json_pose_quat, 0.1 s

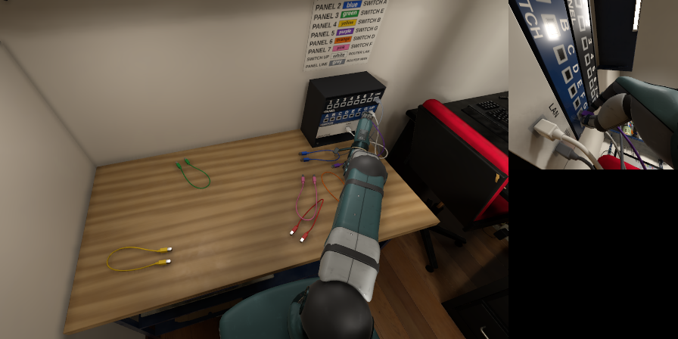R 697 -514 953, 75 -66 -7, 8 -2 100, 0, tips 16 36 125, 16 57 126, 7 45 63. Base. Head -15 49. Camera 15 153 1562, 64 -17 -75, -26 -97 0
{"arm": {"position": [0.697, -0.514, 0.953], "rotation": [0.626, 0.662, 0.315, 0.266], "gripper": 0.000, "thumb": [0.016, 0.036, 0.125], "index": [0.016, 0.057, 0.126], "middle": [0.007, 0.045, 0.063]}, "base": [0.000, 0.000, 0.000], "head": [-0.259, 0.850]}

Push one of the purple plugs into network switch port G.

{"arm": {"position": [0.698, -0.514, 0.952], "rotation": [0.625, 0.663, 0.316, 0.265], "thumb": [0.018, 0.049, 0.120], "index": [0.018, 0.043, 0.120]}}
